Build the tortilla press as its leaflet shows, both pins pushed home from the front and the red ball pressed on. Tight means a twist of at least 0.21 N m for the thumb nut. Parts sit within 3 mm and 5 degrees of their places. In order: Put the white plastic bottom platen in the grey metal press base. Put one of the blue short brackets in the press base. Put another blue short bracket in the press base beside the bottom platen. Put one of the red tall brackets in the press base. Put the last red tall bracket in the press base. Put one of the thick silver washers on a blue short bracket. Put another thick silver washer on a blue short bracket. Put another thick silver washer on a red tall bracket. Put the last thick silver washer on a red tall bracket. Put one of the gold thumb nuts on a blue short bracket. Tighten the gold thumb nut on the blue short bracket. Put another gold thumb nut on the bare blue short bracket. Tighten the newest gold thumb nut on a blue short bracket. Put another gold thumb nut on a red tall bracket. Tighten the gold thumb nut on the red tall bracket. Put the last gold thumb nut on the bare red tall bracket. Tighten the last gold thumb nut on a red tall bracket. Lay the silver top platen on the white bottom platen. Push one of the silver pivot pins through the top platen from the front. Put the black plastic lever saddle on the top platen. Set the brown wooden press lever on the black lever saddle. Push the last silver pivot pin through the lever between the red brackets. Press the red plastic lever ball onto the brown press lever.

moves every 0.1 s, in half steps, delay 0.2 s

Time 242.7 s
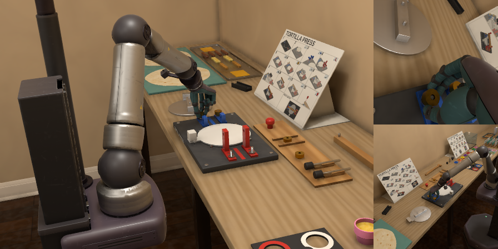C523 R503661652500600500549500587021t515528625i524565626m506563625r490540566l478539560e461564556

R499496498499606498500t504521494i498488497m499492498r500500497l501501497
R499496498501620497500t505524492i498487496m499491497r500500497
R500496500501630497500
R500496500501634497500t505522492i498488496m500492497r500501497l500500498
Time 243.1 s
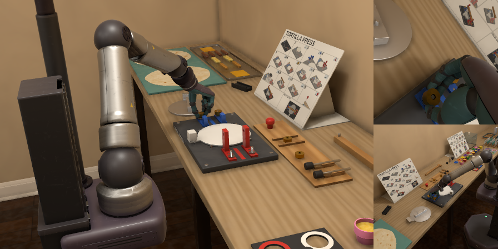C523 R503661651498600499581502559018t513530624i524564625m506562624r490540563l479539556e445569563

R500496500499634498500t505519494i499490497m500494498l500500498
R502496499499624498500t505517495m500495499r500501497l500500498
R502498499497586499500t505516496i499492498m500496499l500501498
Rt505514496r500501498
